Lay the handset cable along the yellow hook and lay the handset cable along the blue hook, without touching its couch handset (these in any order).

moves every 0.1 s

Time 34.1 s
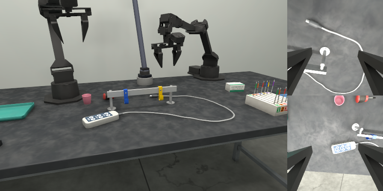C519 R436511424499600501591500541066 L529541472501600501592498540066

R500496500499500499500 L500489499498500502500
R504502500500503500500 L505488496498496503500
R511510500501507500492 L512488489497490506493
R520520499503514501500 L524489479497481509500
R529530498505519502493 L537488468496473513488
R534536496506524503500 L545488460495467515500
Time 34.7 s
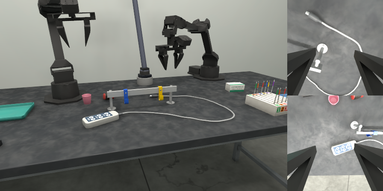C519 R439514424498600503595501531054 L532544469497600502586501550055

R536539496507526503495 L549491456495465515495
R537538495506526503500 L548497456496464515500
R538536495506526502495 L545503457498465514495
R540534494505527501500 L544507458499465514500
R541533493505527501494 L545512458500465514495
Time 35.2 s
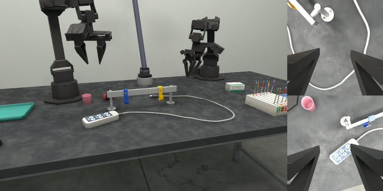C519 R454532421497599515599505489044 L552548450479598495546514588044

R542532492504527500500 L546516456500465513500
R542533493505527501495 L546514454499465513495
R542534493505527501500 L546508453498465514500
R542534494505527501495 L545503452496465514495
R542534494505527501500 L546502451496465514500
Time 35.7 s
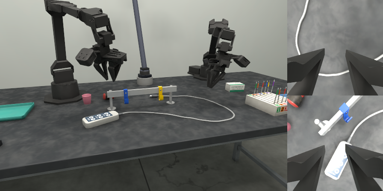C519 R469547418500597524587512452028 L569556432467593484496515599029

R542534494505527500496 L546504451497464513495
R541535495506527500500 L544507453498464513500
R540536497506527500500 L540511455498464513500
R534537501506526501500 L528515461499466512500
R527536506505524502500 L512519468500469511500
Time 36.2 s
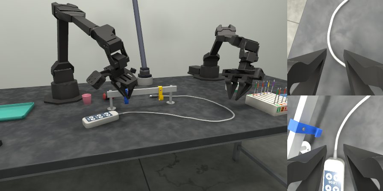C519 R483564417507595532561521424024 L586564415464588468445508583024

R520531508504520502500 L498519477500475509500
R514524508503515501500 L491515484500482507500
R508516507503509501500 L491507490499489504500
L493502494
hold
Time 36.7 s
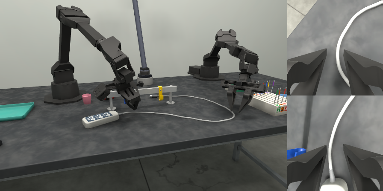C519 R488574419511593534544526414024 L585572409466586462425500567024

hold
R502498502
R501497504499500498500 L497499499499500500500
R500498507498500497500 L495505500
R499504511 L494512501
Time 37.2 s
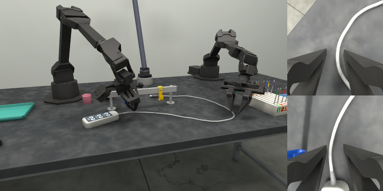C519 R488575420511593535544527414024 L585574409466586462425500566024

R499508512 L493515500
R500510511499500497500 L492512499499501501500
R500510507499500498476 L493509498499501501476
R501507504500500499500 L493506498
R501505504
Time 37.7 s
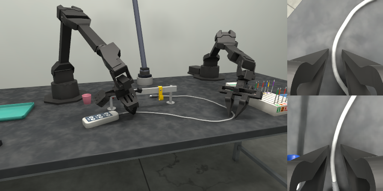C519 R487581422513593533544525414011 L583578410465586463426499567014

hold
hold
R500503506
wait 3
R495493501 L494493507499504501500
R490483498501498500500 L491480516498509501500
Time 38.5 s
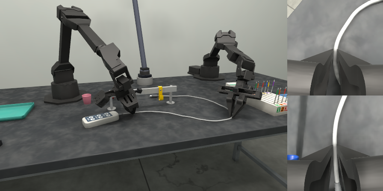C519 R487581422513593533544525414005 L583578410465586462426499567005

R484471496501497499500 L488464531498515502500
R482460492500497497500 L485449541497518502500
R481456491500497496500 L482435544495519502500
R481458494500497496500 L480429545493519502500
R482461497501496497500 L478437548493519502500
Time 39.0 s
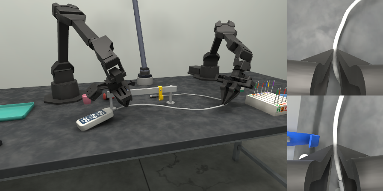C519 R480572422511592538548528417005 L580568425456585471443499582005

R484464499 L476449551495518502500
R488469505501497498500 L477460549495515502500
R491476510 L480469545496511501500
R495482512500498497500 L484475536496508501500
R498486511 L488480527495506501500
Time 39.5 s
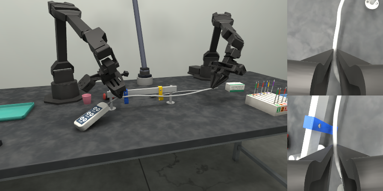C519 R475564424510591541550530419005 L574559444450584479460500592005

L491482516
L494483508
hold
hold
hold
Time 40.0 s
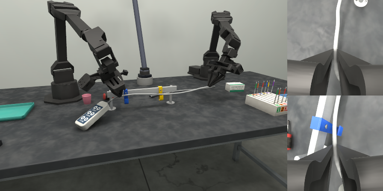C519 R474564425510590541551531420005 L573559449450584480463500593005

hold
R502491503 L496487499496500501500
R502492505 L496493500497500502500
R502494508 L496502501
R502496508 L497512502498501501500
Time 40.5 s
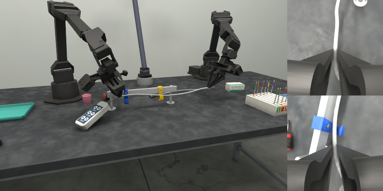C519 R474565427510590541551531420005 L572561449449583480463500593005

R502503507 L497520502499500501500
R502511505499500498500 L497526501
R502517504500500499500 L497528501
R502522504 L497526500
R501521503 L497522499
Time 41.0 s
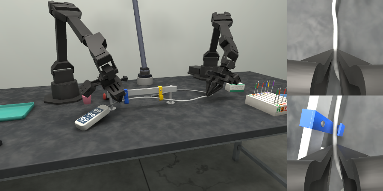C519 R474570428511591541551530419005 L572571450449583480463499593005

R502516502 L497516499
R502509502
L497502499
hold
R501503502500500501500 L497497498499501500500
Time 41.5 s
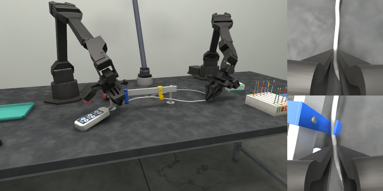C519 R474574428511590541552530420005 L572576450449583480462499593005

hold
hold
L498495498
R501502502500500501510 L498494498498501500510
R501502502500500501508 L498494498498501500508
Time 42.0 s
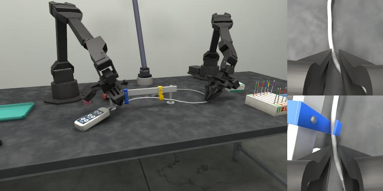C519 R474574428511590541552530420007 L572576450449584480463499593010

hold
hold
R501498499499500499510 L499494497499500501517
R502495494 L502490492498500501500
R504489487499501499500 L507483487498499502500
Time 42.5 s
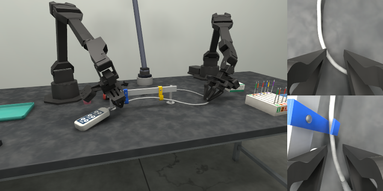C519 R474575427511591541550531419023 L572576450448583481463499593029

R504475483498499498500 L514471486496499502500
R502462478497500497514 L521459490496498501511
R489451479497500496500 L528445495495499500500
R476442482496500496518 L531428498493499500514
R467436484 L535423501493500500500
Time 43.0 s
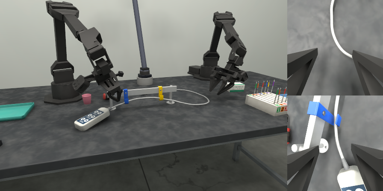C519 R469562422511590541552530420049 L581564449448583480462499593053

R464436484496500497515 L537426503494500500512
R465441486496500497500 L535433505
R467446488496500497507 L532439505496500500505
R473455490 L525448504
R480464492497500498500 L519456503
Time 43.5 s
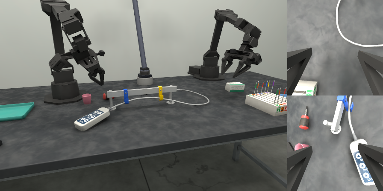C519 R455545419512591540552529419066 L593547451447583480462499593066

R488474495 L512466501
L506473500495500499500
hold
L501480498
hold
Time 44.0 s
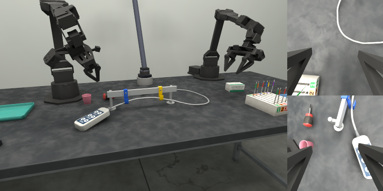C519 R453542418511591541552530420066 L596544452448583479462499593066

hold
hold
hold
hold
hold
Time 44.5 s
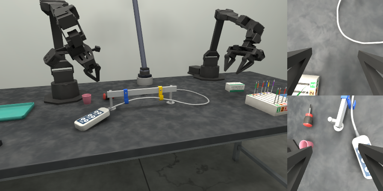C519 R453542418511591541552530420066 L596544452448583479462499593066

hold
hold
hold
hold
hold
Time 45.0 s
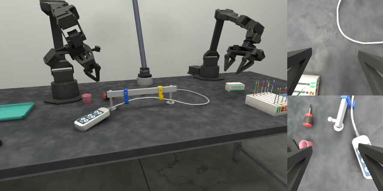C519 R453542418511591541552530420066 L596544452448583479462499593066

done
